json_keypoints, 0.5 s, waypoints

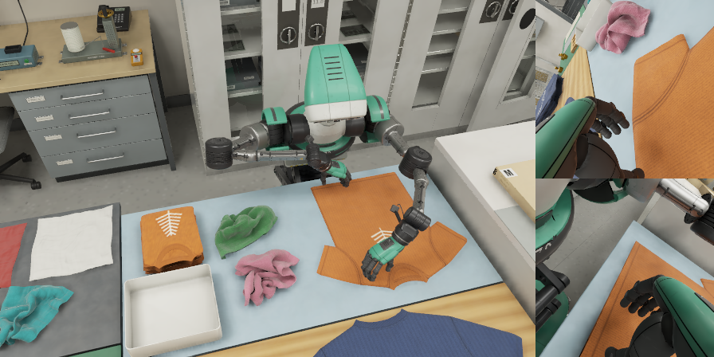R 320 -12 851, -10 0 -99, -5 100 0, 55, tips 15 12 124, 21 82 125, 4 82 125, -12 84 122, -28 85 109. L 737 14 850, 25 0 -97, -6 100 -1, 55, tips 15 -12 124, 21 -82 125, 4 -82 125, -12 -83 121, -28 -85 109. Base. Camera 1444 -477 2077, -69 13 -71, 19 98 -1
{"right": {"points": [332.1, -11.6, 970.4, 321.5, -49.4, 850.9, 317.7, 25.8, 851.2], "thumb": [15.2, 11.6, 124.5], "index": [21.2, 82.1, 125.3], "middle": [4.3, 81.8, 125.2], "ring": [-12.1, 83.5, 121.5], "little": [-27.6, 84.6, 109.1]}, "left": {"points": [707.5, 13.7, 966.0, 735.0, 51.7, 849.3, 739.2, -23.6, 850.1], "thumb": [15.0, -11.9, 124.3], "index": [21.5, -82.5, 125.3], "middle": [4.3, -82.1, 125.3], "ring": [-12.1, -83.2, 121.5], "little": [-27.8, -85.1, 109.1]}, "base": [0.0, 0.0, 0.000]}

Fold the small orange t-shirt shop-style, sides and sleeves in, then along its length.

{"right": {"points": [329.6, -13.9, 938.8, 320.4, -51.6, 819.1, 316.4, 23.9, 819.5], "thumb": [15.3, 11.3, 124.5], "index": [21.3, 82.3, 125.3], "middle": [4.3, 82.0, 125.2], "ring": [-12.1, 84.2, 121.5], "little": [-27.6, 84.3, 109.0]}, "left": {"points": [708.0, 14.1, 931.8, 735.8, 50.8, 814.7, 740.0, -25.0, 816.5], "thumb": [15.2, -11.0, 124.1], "index": [21.5, -82.6, 125.3], "middle": [4.3, -81.9, 125.2], "ring": [-12.1, -83.0, 121.4], "little": [-27.7, -84.8, 109.6]}}
